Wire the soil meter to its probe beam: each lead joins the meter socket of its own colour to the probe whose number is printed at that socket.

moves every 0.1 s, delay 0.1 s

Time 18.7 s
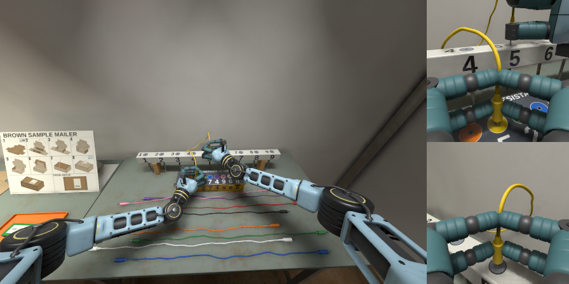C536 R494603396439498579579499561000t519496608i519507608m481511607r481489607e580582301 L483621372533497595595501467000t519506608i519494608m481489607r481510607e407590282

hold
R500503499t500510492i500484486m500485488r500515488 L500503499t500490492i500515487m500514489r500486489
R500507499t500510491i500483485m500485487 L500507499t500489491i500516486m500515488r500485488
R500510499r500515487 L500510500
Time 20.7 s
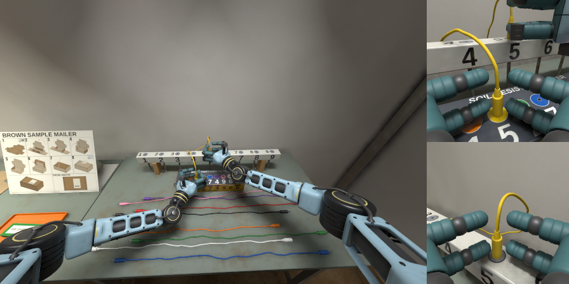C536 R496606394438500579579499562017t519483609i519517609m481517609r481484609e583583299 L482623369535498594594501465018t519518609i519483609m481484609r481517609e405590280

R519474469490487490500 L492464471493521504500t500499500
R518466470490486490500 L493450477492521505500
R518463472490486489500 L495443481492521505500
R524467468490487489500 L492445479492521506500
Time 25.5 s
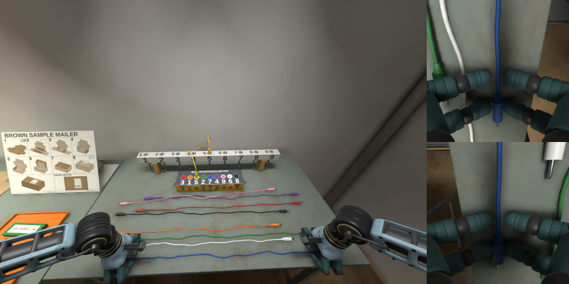C536 R589649300497600500496500600007t519488608i519512608m481513607r481487607e630560244 L431649294504600501504501400008t519512608i519488609m481487607r481513607e376562249

Rt500504501i500496501r500498502 Lt500496501i500504501m500498502r500502502
Rt500504501i500496501 Lt500496501i500505501
Rt500504501i500496501 Lt500495501i500505501
Rt500504501i500496501
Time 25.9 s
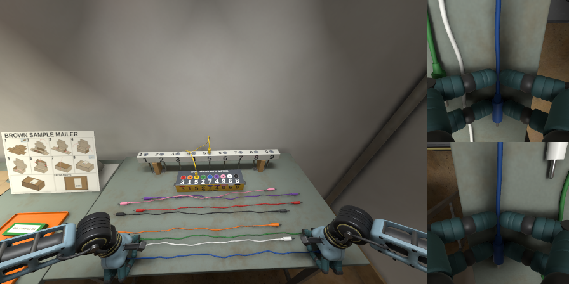C536 R589649300497600500496500600000t519493608i519509608m481513607r481488607e630560244 L431649294504600501504501400000t519508609i519492609m481487607r481512607e376562249

Rt500501501i500498501 Lt500499499i500502499m500501501r500499501
Rt500503498i500495497m500496499r500504499 Lt500496496i500508494m500507497r500493497
Rt500506495i500490493m500491495r500509495 Lt500493494i500512490m500512493r500488493
Rt500508493i500486489m500487492r500513492 Lt500491493i500513489m500512492r500488492
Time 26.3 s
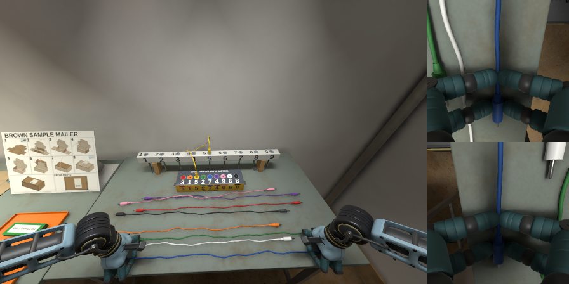C536 R589649300496600500496500600000t519494609i519508609m481513607r481487607e630560244 L431649294504600501504501400000t519507608i519493608m481488607r481512607e376562249

R500500500i500487490 L499500500t500492494i500513490r500489493
R500493500 L499494500
R499485500 L500485500i500512491
R499476499 L501477499m500511493
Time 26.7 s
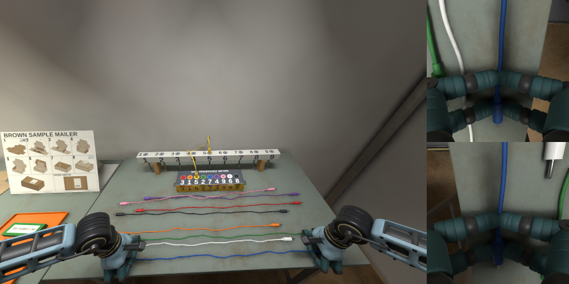C536 R589649300496600500496500600000t519495608i519507608m481511607r481489607e630559243 L431649293504600500504500400000t519506608i519494608m481489606r481511606e376562248

R498473498 L501473498
R498473498 L502473498
R498479499 L502479499
hold
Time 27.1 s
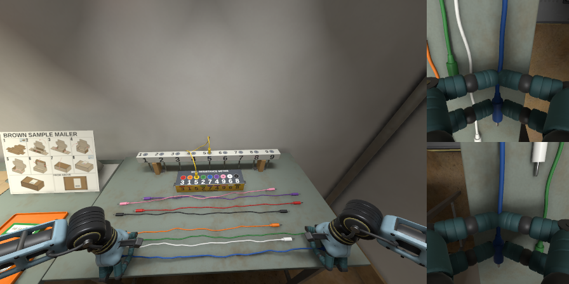C536 R589639299496600500496500600000t519495607i519506608m481511607r481490607e630559238 L432639293505600501504500400000t519506608i519494608m481489607r481511607e375560244

hold
hold
hold
hold
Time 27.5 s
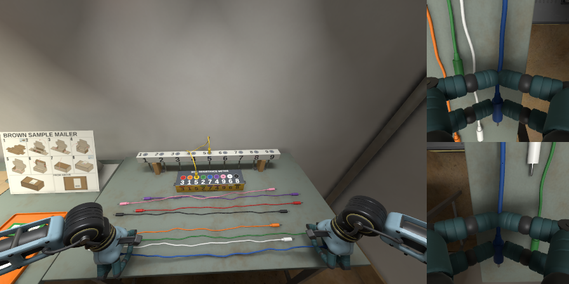C536 R589637299496600500496500600000t519495607i519506608m481511607r481490607e630559238 L432638293505600500504500400000t519506608i519494608m481489607r481511607e375559244

hold
R498487503500504505500 L501487502500497494500
R497472507500508509500 L503473505501495488500
R495455510500511512500 L505457508502494483500
R494444512501511513500 L506448510502494481500
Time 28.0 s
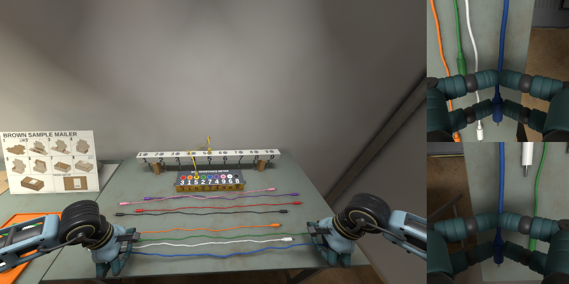C536 R588634300492600500500500600000t519495607i519506608m481511607r481490607e630559236 L433634294510600501507500400000t519506608i519494608m481489607r481511607e375558241

R494437515501511513500 L507442513502493480500
R494435519501511513500 L507440516502493480500
R493437526502511514500 L507442522503493480500
R492441534503510514500 L507447529503493480500
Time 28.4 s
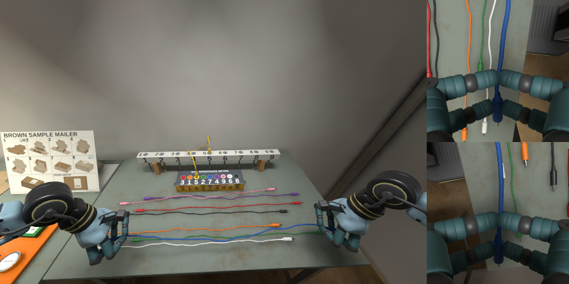C536 R585611307476597504515500599000t519495607i519506608m481511607r481490607e630559236 L436613299534594506516500401000t519506608i519494608m481489607r481511607e375555232

R491448544503510514500 L507454537504493481500
R491455551503510514500 L506461543504492481500
R491463558504510515500 L506469548504492481500
R491469560505510515500 L505475551505491481500
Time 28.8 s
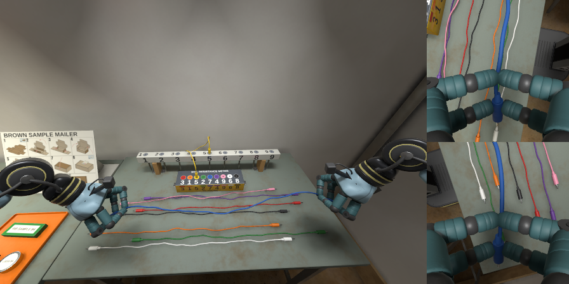C536 R582594322461592510526501596000t519495607i519506608m481511607r481490607e630555247 L438597312553584513524500403000t519506608i519494608m481489607r481511607e375554238

R492473563506509515500 L505480552506491482500
R492477564507509514500 L504484553507491482500
R493481565507509514500e488487540 L504488554507490483500
R493484566507510514500 L503491554507490483500
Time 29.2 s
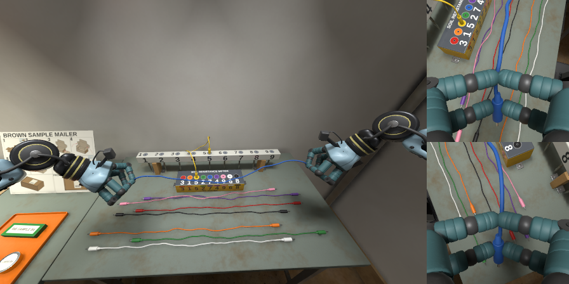C536 R579585343447583519536501593000t519495607i519506608m481511607r481490607e627551261 L440590330567570524534499406000t519506608i519494608m481489607r481511607e376555247

R493486566508510514500 L504493554508489483500
R492487566508510513500 L505494554508488484500
R490488565509509513500 L508495553509488484500e508500529
R488488565509509513500 L511495553509487485500e510500529
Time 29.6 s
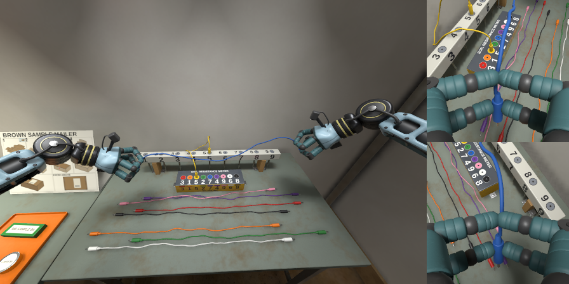C536 R576579366437572531545501589000t519495607i519506608m481511607r481490607e621548275 L442587349576554538545499411000t519506608i519494608m481489607r481511607e378557256

R484488564509510513500 L517495551510487486500e512503530
R480487561509510513500 L523496548509486487500e514510531
R473486556510510513500 L534497542509486487500e515513529
R467486549510510512500 L544497535510485488500
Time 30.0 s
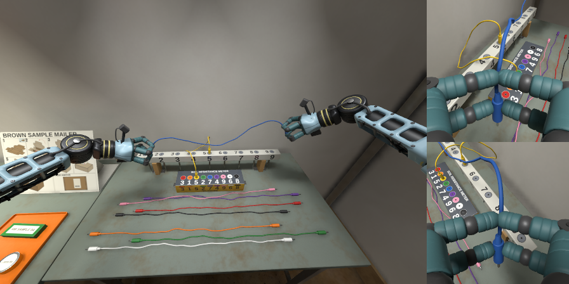C536 R571576385432560541553502585000t519495607i519506608m481511607r481490607e613548285 L446585365577538551555500417000t519506608i519494608m481489607r481511607e381558263

R462488535510510512500 L555497522510484489500
R459489521510511512500 L561497510510484490500
R458491506511511511500 L565497497510484490500
R458494497511511511500 L566498488511483491500
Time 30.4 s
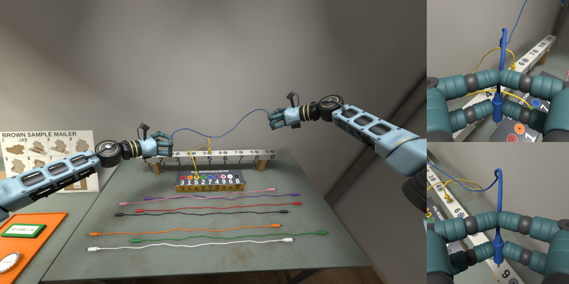C536 R559571399429545555562501579000t519495607i519506608m481511607r481490607e606550292 L463584375570523567569500428000t519506608i519494608m481489607r481511607e386561271

R459498491510511510500 L565504483510482492500
R460504490510511510500 L562511482509482494500
R463515489510511510500 L556523482507481496500
R468528489510511509500 L549534483506481497500
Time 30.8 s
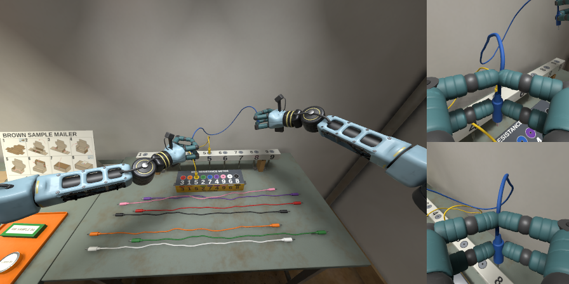C536 R543570398434528570573500569000t519495607i519506608m481511607r481490607e610553289 L486585372555506583584500445000t519506608i519494608m481489607r481511607e398560286

R477542490510512508500 L535546485505480497500
R485552491510512508500e496544500 L521555488504480498500
R491555495510513507500e492555499 L510557495503479499500
R495551500510514506500 L504553502502479500500
